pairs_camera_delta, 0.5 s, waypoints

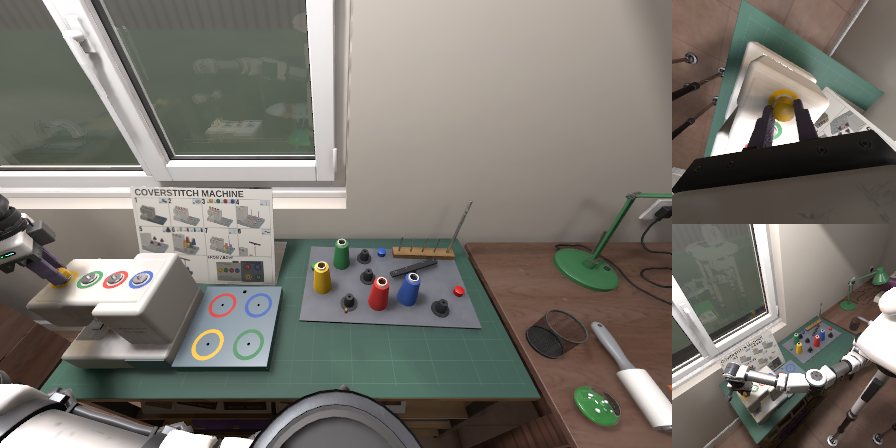R -585 103 509, 1 74 67, -66 -50 56, 28. Base. Head 0 42. Camera 659, 0 -74 -67

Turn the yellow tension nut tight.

position x=-1 y=+0 z=-1 rotation rx=+0.5 ry=+47.1 rz=+42.9 grip=-7 | base forward=+0 left=+0 turn_left=+0.0
